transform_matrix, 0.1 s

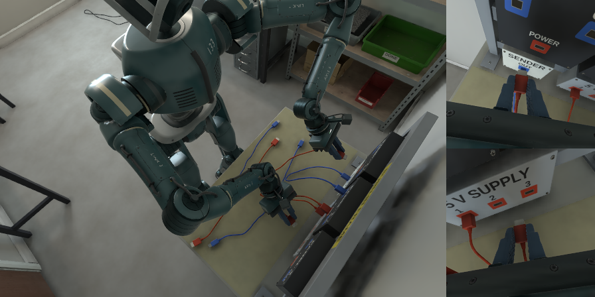R 525 -55 75, 67 -7 -74, -13 -99 -3, 20. L 521 199 171, 68 13 -72, 18 -98 -1, 20. Base. Camera 542 -296 945, -37 30 -88, 74 67 -8
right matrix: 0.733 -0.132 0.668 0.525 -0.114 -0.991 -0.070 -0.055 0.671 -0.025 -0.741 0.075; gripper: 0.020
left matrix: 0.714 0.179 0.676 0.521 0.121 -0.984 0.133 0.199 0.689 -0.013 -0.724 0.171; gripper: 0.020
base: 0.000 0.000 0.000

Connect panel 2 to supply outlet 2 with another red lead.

right matrix: 0.740 -0.036 0.671 0.542 -0.044 -0.999 -0.005 -0.034 0.671 -0.025 -0.741 0.070; gripper: 0.010
left matrix: 0.724 0.058 0.688 0.538 0.033 -0.998 0.050 0.194 0.689 -0.013 -0.724 0.180; gripper: 0.010
